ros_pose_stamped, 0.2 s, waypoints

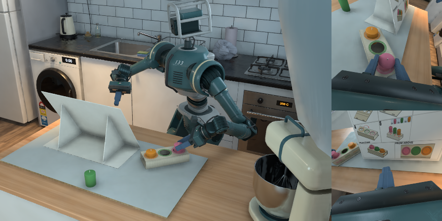R 454 -7 148, 53 63 -57, 77 -64 -1, 0. L 338 404 76, 59 -56 -58, -69 -72 -1, 43. Base. Camera 1100 1521 869, -48 -77 -42, -85 52 1
right_pose: {position: {x: 0.4535, y: -0.0067, z: 0.1480}, orientation: {x: -0.804, y: -0.373, z: -0.418, w: 0.198}}
right_gripper: {position: 0.0000}
left_pose: {position: {x: 0.3382, y: 0.4044, z: 0.0757}, orientation: {x: 0.823, y: -0.333, z: 0.428, w: 0.169}}
left_gripper: {position: 0.0427}
base: {forward: 0.0000, left: 0.0000, turn_left: 0.000}

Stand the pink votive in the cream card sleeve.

left_pose: {position: {x: 0.3382, y: 0.4044, z: 0.0707}, orientation: {x: 0.823, y: -0.333, z: 0.428, w: 0.169}}
left_gripper: {position: 0.0326}
